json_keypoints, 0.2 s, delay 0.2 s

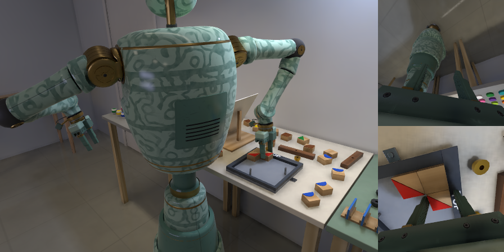R -2 -432 39, -13 -5 -99, 31 -95 1, 55. L 308 306 142, -16 -30 -94, 87 -50 0, 58. Base. Camera -792 339 628, 84 -39 -38, -44 -90 -4
{"right": {"points": [13.4, -426.0, 158.0, -13.1, -396.1, 38.8, 9.8, -467.2, 39.3]}, "left": {"points": [327.5, 341.2, 255.4, 341.6, 286.3, 142.6, 273.8, 325.1, 142.3]}, "base": [0.0, 0.0, 0.000]}

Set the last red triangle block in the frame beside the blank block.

{"right": {"points": [13.5, -425.4, 185.6, -13.3, -393.7, 66.5, 10.0, -468.0, 66.9]}, "left": {"points": [327.5, 340.9, 255.4, 341.6, 286.0, 142.6, 273.8, 324.9, 142.3]}}
